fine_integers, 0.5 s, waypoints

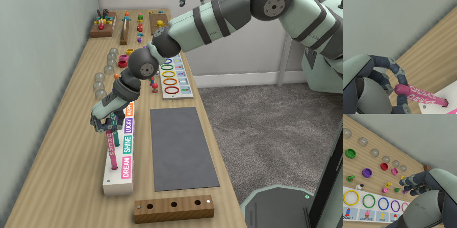R 546 -265 331, 0 0 -100, 97 -26 0, 81, tips 13 -10 103, 18 89 104, 3 90 105, -11 90 102. L 649 397 165, 0 0 -100, -87 -50 0, 1, tips 9 -29 90, 21 -48 92, 6 -37 60, -8 -35 54. Base. Camera 361 940 600, 19 -82 -54, -98 -22 -1
54567,-26522,33073,24912,19125,-13,8060,1252,-1034,10329,1775,8898,10428,330,8962,10528,-1055,8989,10218,64868,39709,16465,27199,-15700,68,128,876,-2858,9034,2130,-4762,9188,555,-3730,5991,-805,-3490,5359,0,0,0

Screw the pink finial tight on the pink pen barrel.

54599,-26488,33066,24906,19119,-25,8060,1251,-1032,10330,1776,8896,10428,329,8961,10529,-1056,8988,10219,64882,39743,16404,27183,-15693,55,688,817,-2477,8984,2194,-5345,9117,553,-3733,5915,-803,-3490,5369,10,-5,-4
